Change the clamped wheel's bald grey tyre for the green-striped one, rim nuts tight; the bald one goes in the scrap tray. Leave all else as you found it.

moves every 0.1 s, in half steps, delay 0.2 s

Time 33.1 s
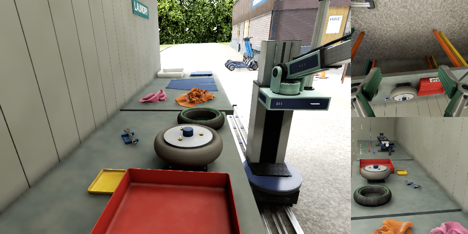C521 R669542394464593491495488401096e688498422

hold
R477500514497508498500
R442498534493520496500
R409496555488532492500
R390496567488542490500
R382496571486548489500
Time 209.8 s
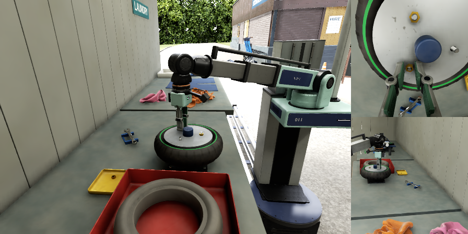C521 R504574425500600500454500411019e527522436

R502500501500590500500
R500500500500622500500
R500500500500636500500
R500500500500640500500
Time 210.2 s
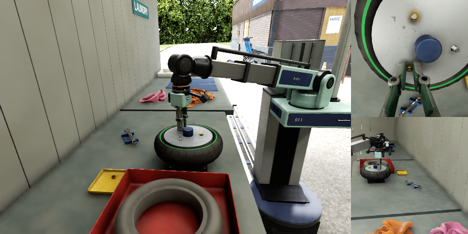C521 R504575426500600500443500418012e527522436

R500500500500640500500
R500500500500640500500
R500500500500640500500
R500500500500642500500
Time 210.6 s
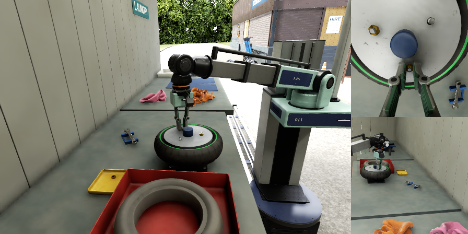C521 R504575426500600500402500481012e527522436

R500500500500642500500
R500500500500642500500
R500500500500642500500
R500500500500642500500
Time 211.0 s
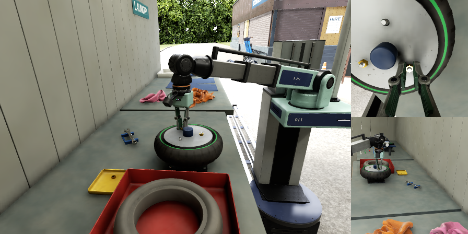C521 R504575426500600500418500557012e527523436

R500500500500642500500
R500500500500642500500
R499500502500642500500
R499500502500640500500
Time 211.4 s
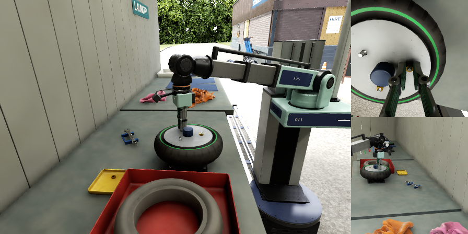C521 R505575425500600500484500599012e527523436

R499500502500640500500
R499500502500642500500
R499500502500642500500
R499500502500642500500
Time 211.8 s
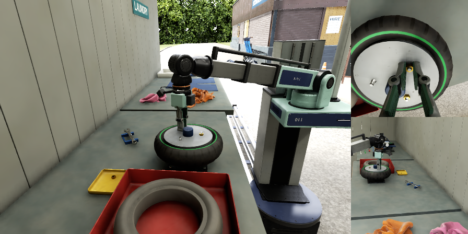C521 R504575425500600500551500586012e527523435

R499500502500642500500
R499500502500642500500
R499500502500642500500
R501500503500642500500
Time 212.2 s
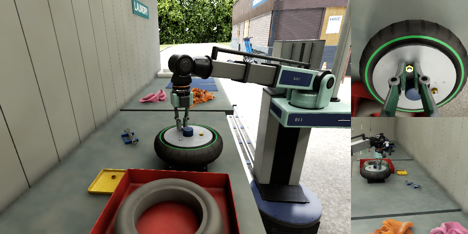C521 R504575425500600500599500514012e527523436

R501498503500634500500
R502498501500596500500
R502498501500554500500
hold
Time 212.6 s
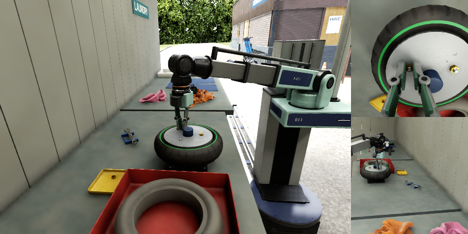C521 R504575425500600500579500439012e527523436

hold
hold
hold
R502498501500496500510
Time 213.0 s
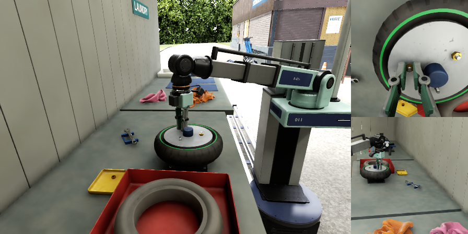C521 R504575425500600500563500422012e527523436

R502498501500484500507
R502498501500446500500
R500500500500404500500
R498502499500372500500
R500500500500358500500
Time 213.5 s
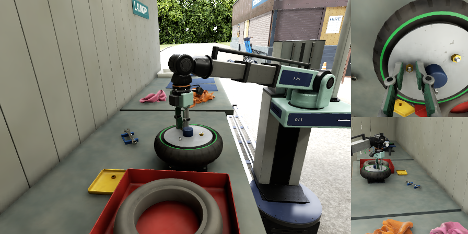C521 R505575426500600500570500428022e527522436

R500500500500354500500
R500500500500352500500
R500500500500352500500
R500500500500352500500
